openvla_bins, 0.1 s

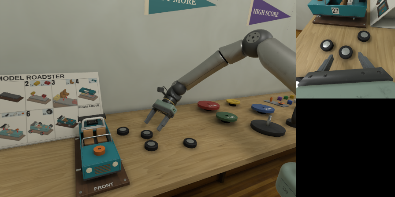R 23 122 791, -58 78 -22, -62 -26 74, 80. Base. Camera 1250, 3 -95 -31

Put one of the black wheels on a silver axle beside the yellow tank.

125 132 127 128 128 128 185 128 128 128
